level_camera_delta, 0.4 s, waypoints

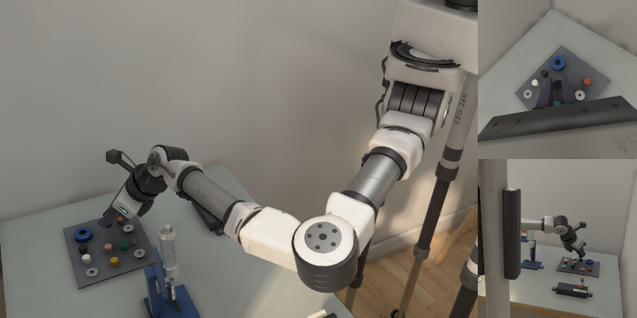R -286 647 754, -67 73 12, 17 0 98, 17. Base. Camera 724, 0 55 84, 100 0 0

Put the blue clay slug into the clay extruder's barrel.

R589382429500470500495
